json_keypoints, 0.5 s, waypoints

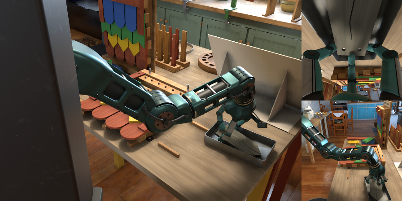R 357 -476 43, 26 26 -93, -27 94 19, 51, tips 0 -51 153, 43 25 153, 1 0 145. Base. Camera -410 -191 633, 85 -3 -53, -3 -100 1
{"arm": {"points": [325.6, -507.8, 154.5, 367.0, -510.1, 36.3, 347.6, -442.8, 49.8], "thumb": [0.0, -50.9, 153.1], "index": [43.5, 25.1, 153.1], "middle": [0.7, -0.4, 145.4]}, "base": [0.0, 0.0, 0.000]}

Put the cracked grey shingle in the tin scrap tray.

{"arm": {"points": [326.1, -505.9, 149.1, 368.7, -516.8, 29.6, 345.9, -436.2, 44.4], "thumb": [0.0, -64.3, 152.6], "index": [52.0, 30.1, 153.1], "middle": [-6.8, 4.1, 149.4]}, "base": [-0.2, 0.0, 0.000]}
